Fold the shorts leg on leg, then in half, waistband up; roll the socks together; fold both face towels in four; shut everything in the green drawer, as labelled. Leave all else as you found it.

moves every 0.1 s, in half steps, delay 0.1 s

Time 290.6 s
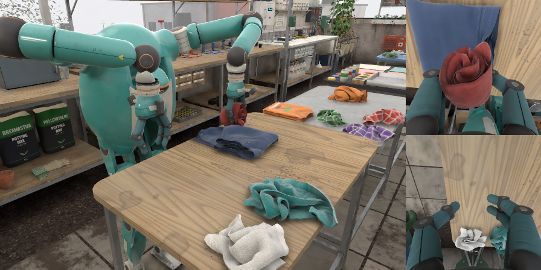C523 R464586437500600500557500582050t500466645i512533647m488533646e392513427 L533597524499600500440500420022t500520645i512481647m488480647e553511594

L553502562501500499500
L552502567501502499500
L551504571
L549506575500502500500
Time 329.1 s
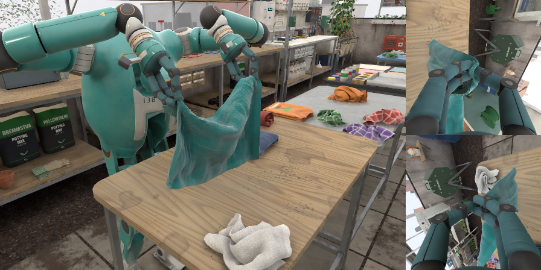C523 R484547416550571451452570553000t500493644i512508646m488504646e385520421 L535547467550571450553429453000t500508643i512490645m488492645e551522553

B466486501
R489494504498500499500 B456482501
R493498502 B448480501
B445478501
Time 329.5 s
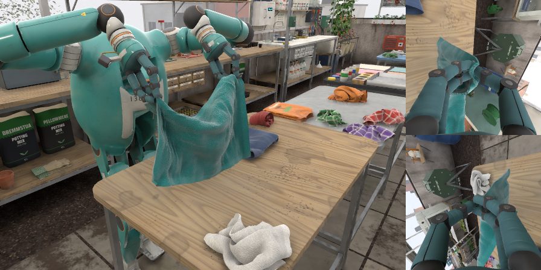C523 R465546424551570450452571552000t500493644i512508646m488504646e367520429 L516546475551571450553429453000t500508643i512490645m488492645e534522561

B444477501
L500500500 B446478501
B452481500
B460484500
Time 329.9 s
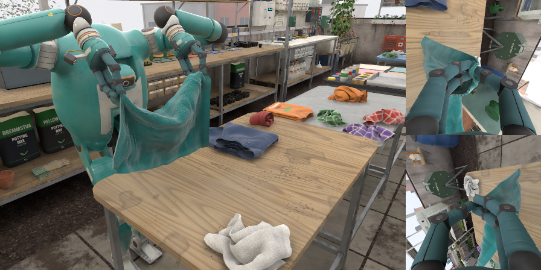C523 R441546434551570450452571552000t500493644i512508646m488504646e344520439 L492546486551570450553429453000t500508643i512490645m488492645e510522571

B472489501
B484494501
hold
hold
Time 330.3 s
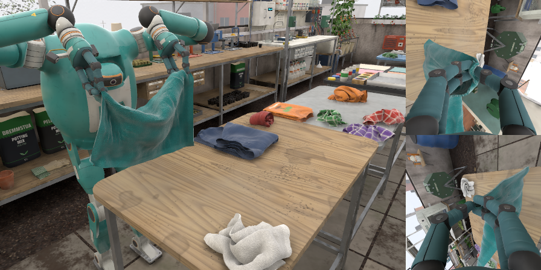C523 R433546438551570450452571552000t500493644i512508646m488504646e335521442 L484546490551570451553429453000t500508643i512490645m488492645e502522575

hold
hold
hold
hold
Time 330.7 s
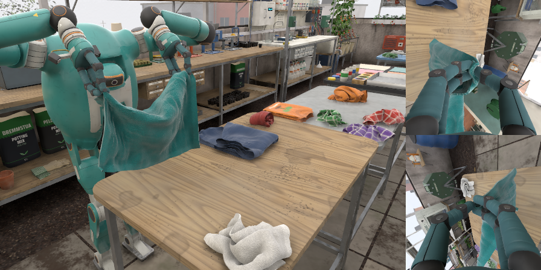C523 R434546438551570451452571552000t500493644i512508646m488504646e336520442 L485546489551571451553429453000t500508643i512490645m488492645e502522575

hold
hold
hold
R498500503 L499500504
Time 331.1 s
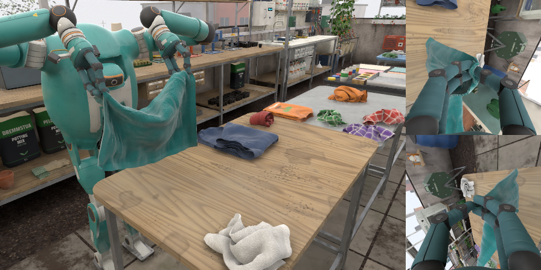C523 R434546438551570451452571552000t500493644i512508646m488504646e336521442 L485546489551571451553429453000t500508643i512490645m488492645e502522575

R498502506502500501500 L498500509502500501500
R498506506503500502500 L500502510503500502500
R497506508502500504500 L500502513504500505500
R495508509502500504500 L499502514504500505500
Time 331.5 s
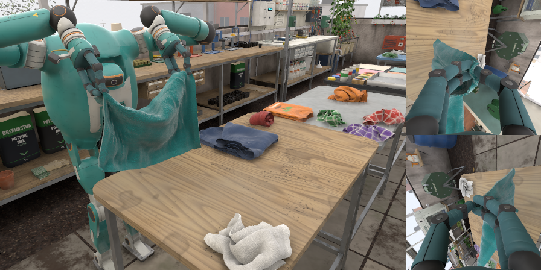C523 R433547439550572452451569553000t500493644i512508646m488504646e336521442 L485547492549573452554431452000t500508643i512490645m488492645e502522576

R496508512503500502500 L499502517504500505500
R496508512505500504500 L500504520505500504500
R495510514504498505500 L499504522506500505500
R493512515505498506500 L499504524507500508500
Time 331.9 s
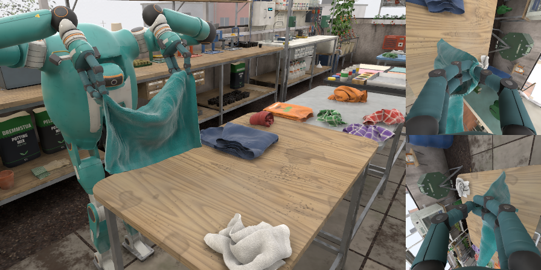C523 R432549442548575454449567554000t500493644i512508646m488504646e337521442 L484547496547576455557435449000t500508643i512490645m488491645e503522579

R492514517505500506500 L501504526507500508500e506486522
R494514518505500506500 L500504530507500508500e505474526
R493514520507500508500 L498504532508498509500e505480526
R491516521507500508500 L497506533508498509500
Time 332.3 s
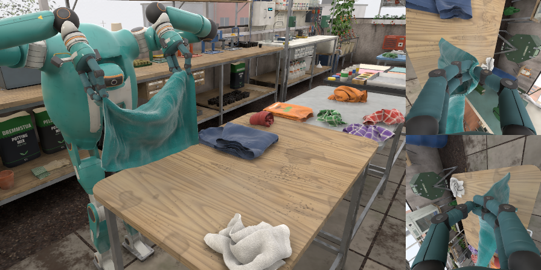C523 R431553446544579457445561557000t500493644i512508646m488504646e338521442 L484549502542581459561441446000t500508643i512490645m488491645e505518584

R491516521507498508500 L499506534508500509500
R492520524508498509500 L500508536510500510500
R492516524507500508500 L499504534509500512500
R491514521507500508500 L499506534509500512500
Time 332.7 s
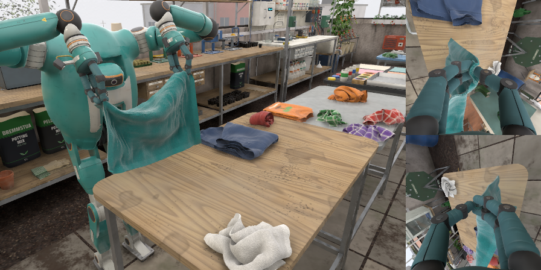C523 R429557451539584462442555560000t500493644i512508646m488504646e340521442 L484550510536586465565450443000t500508643i512490645m488491645e506519590

R493514520507500508500 L498506532508500509500
R493516520507500508500 L500504530508500506500
R492514517505498506500 L499506527508500506500
R493512515504498505500 L501506526507500508500
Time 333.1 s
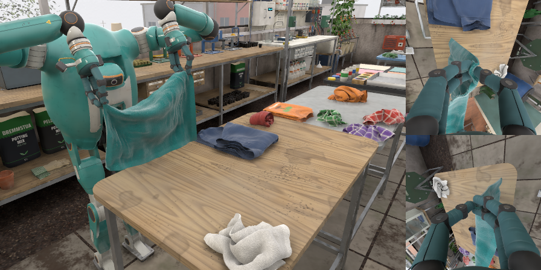C523 R427560455535587466438549562000t500493644i512508646m488504646e341522442 L484552517531590470567457440000t500507643i512490646m488491645e507519594

R493512515504500505500 L500504523507500508500
R495510514504500505500 L498502519505500506500e502492517
R497508510504500505500 L499502517504500505500e501486518
R497506508 L499502514505500504500e499484517
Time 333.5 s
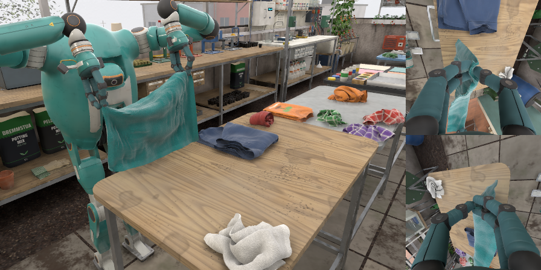C523 R426562458532589468436545563000t500493644i512508646m488504646e343523441 L484552522526593474569463438000t500507643i512490646m488491645e507517598

R497504508503500502500 L500502513e497486513
R497506508503500502500 L500500510502500504500e499492512
R498508506 L498504509
L501500506
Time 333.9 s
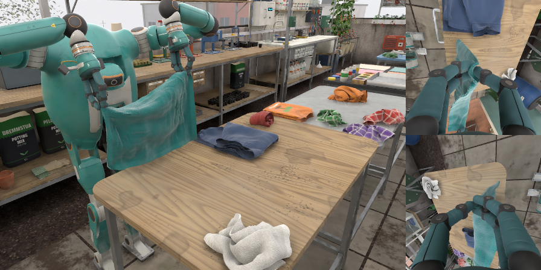C523 R425564460530590470436543564000t500493644i512508646m488504646e344523441 L483553524524594476570466438000t500507643i512490646m488491645e507516601

hold
hold
R500500500
hold
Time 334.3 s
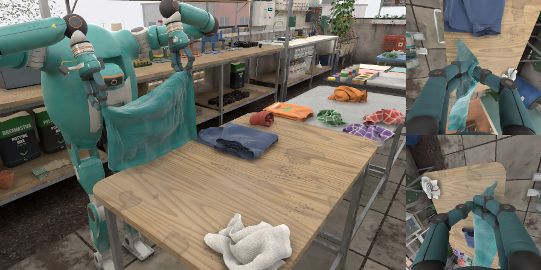C523 R425563460530590470436543564000t500493644i512508646m488504646e344523441 L483553524524594475570466438000t500507643i512490646m488491645e507516601

hold
hold
hold
R500506500 L500506500
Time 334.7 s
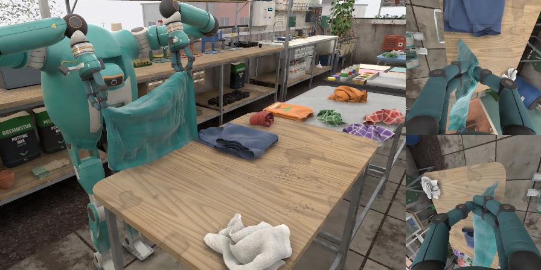C523 R425563460530590470436543564000t500493644i512508646m488504646e344523441 L483553524524594475570466438000t500507643i512490646m488491645e507516601

R500510500 L500512500
R498512499 L500514500
R498512499 L500512500
R498514499 L500514500
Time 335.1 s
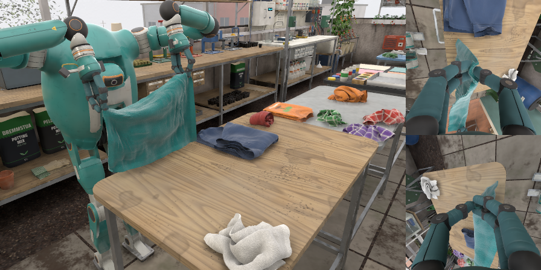C523 R425566460530590470436543564000t500493644i512508646m488504646e343524441 L483555524524594475570465438000t500507643i512490646m488491645e507517602

R501516498 L500516500
R501516498 L501518498
R501516498 L502518497
R501516498 L501518498
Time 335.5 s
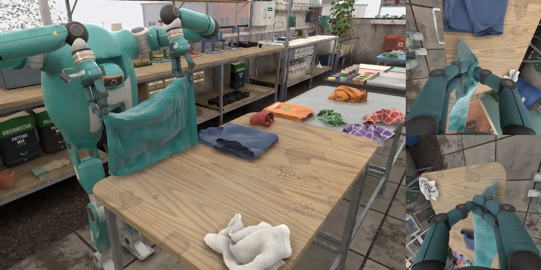C523 R425569459530590470436543564000t500493644i512507646m488504646e343526441 L484559524524594475570466438000t500507643i512490646m488491645e508519602

R502518497 L503518500
R504520495 L505520496
R505520494 L508520493
R507520490 L510522490
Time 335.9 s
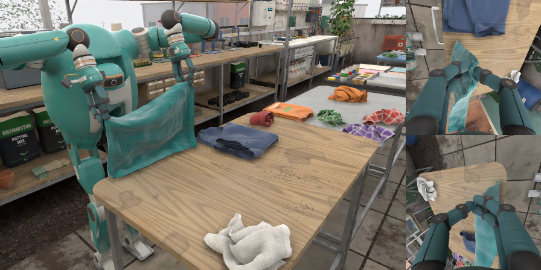C523 R426574458530590470436543564000t500493644i512507646m488504646e343529441 L485564523524594475570466438000t500507643i512490646m488491645e508521602

R510522490 L514522488
R514522488 L517524485
R518522483 L521524483501500498500
R520522480 L523524480
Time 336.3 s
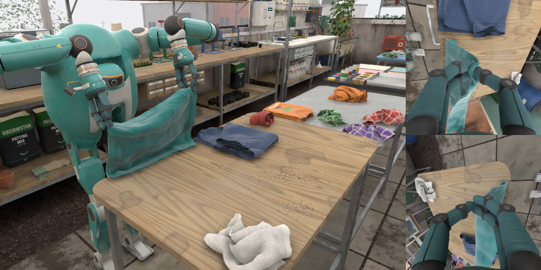C523 R429578456530590470436543564000t500493644i512507646m488504646e344532441 L488569520524594476570466438000t500507643i512490646m488491645e508525600

R523522477 L525524477
R525524477 L527526475
R525526477 L528526476
R525526477500500500500 L527528478
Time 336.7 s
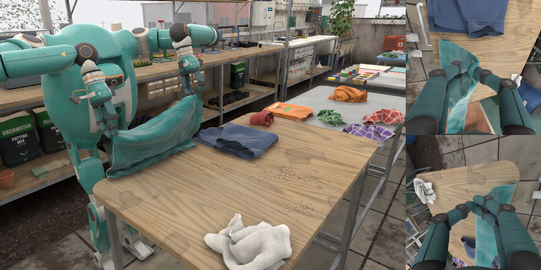C523 R434584450530591470436542564000t500493644i512507646m488504646e347535441 L494574515524594476570466437000t500507643i512490646m488491645e508528598

R525526477 L525530477
R524528475 L525530477
R523530477 L525530477
R524528478 L525530477
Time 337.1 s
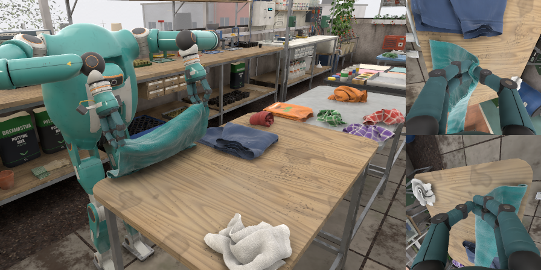C523 R439590445530591470436542564000t500493644i512507646m488504646e351539441 L500581509524594476570466438000t500507643i512490646m488491645e508532595

R524528478 L525530477
R524528478 L524530478
R523526480 L524530478
R521526479 L524530478
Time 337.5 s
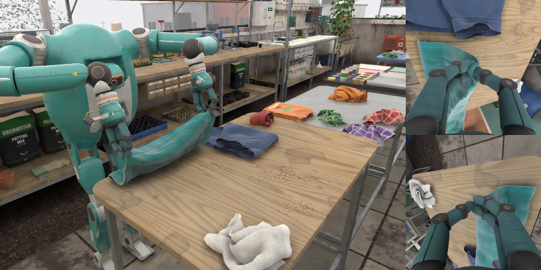C523 R445596440530591470436542564000t500493644i512507646m488504646e355542442 L505588504524594476570466438000t500507643i512490646m488491645e507536592

R521526479 L524528478
R520526480 L523526480
R522522481 L522524481
R521522483502500501500 L522524481503500502500
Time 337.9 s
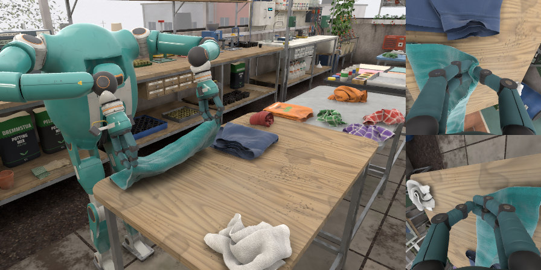C523 R449602436530591470436542564000t500493644i512507646m488504646e359545443 L510593499524594476570466438000t500507643i512490646m488491645e506539588

R521520483503500502500 L522522481505500506500
R518520483505500504500 L519520482505500506500
R518518483505500506500 L518518483505500506500
R517516485505500506500 L518516483505500504500
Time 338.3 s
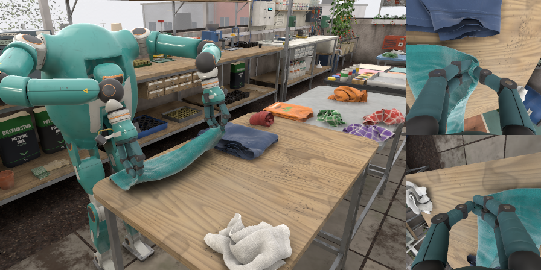C523 R453606432527593473434538565000t500493644i512507646m488504646e364547445 L514598495520596480572472436000t500507643i512490646m488491645e505541583

R514514488506500505500 L517516485505500504500
R513514487505500504500 L515514487505500504500
R514512488504500505500 L513512487504500505500
R513512490504500505500 L511512489
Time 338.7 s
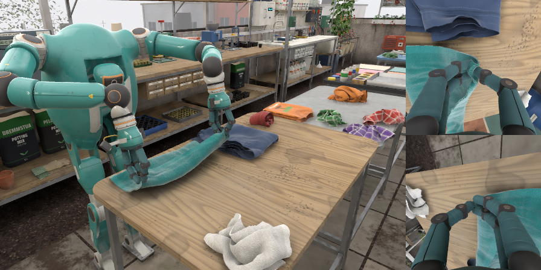C523 R456609429523594477433533567000t500493644i512507646m488504646e369548446 L518601492517597483572477435000t500507643i512490646m488491645e503542577

R510510493505500504500 L512510491503498502500
R509510492503500502500 L509510492503498502500
R509508492503500502500 L509508492503500502500t500482490
R506508492502500504500 L509508492503500502500
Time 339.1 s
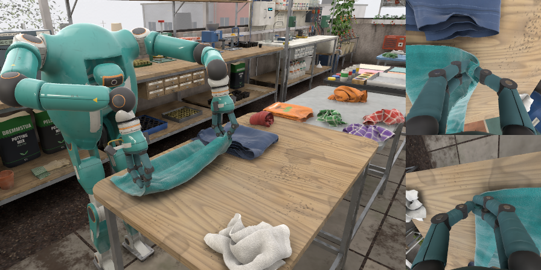C523 R459612428521596480432529567000t500493644i512507646m488504646e373549448 L520604490515598486573480435000t500507643i512490646m488491645e501543573

R508506493 L509508492503500502500
R508506493502500501500 L508508493
R506506495503500502500 L506506495500500503500
R505504496 L505502496
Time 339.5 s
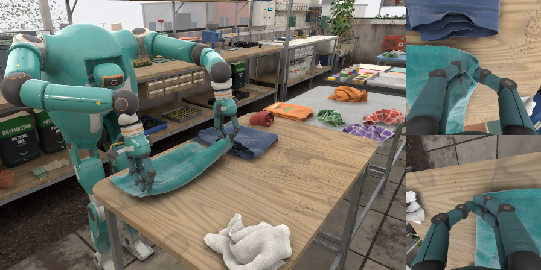C523 R460613426519596481431526568000t500493644i512507646m488504646e376549449 L522605489513598487574482435000t500507643i512490646m488491645e499544570

hold
hold
hold
hold
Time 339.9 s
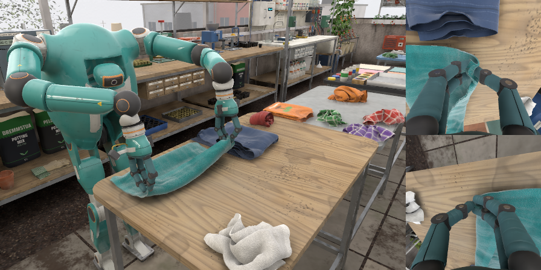C523 R460613426519597482431526568000t500493644i512507646m488504646e377549450 L522605489512598487574482435000t500507643i512490646m488491645e499544570

hold
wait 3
R501500498498500499500 L501500498
R502500497 L505500496500500497500
R504500495497500498500 L505500494496500495500
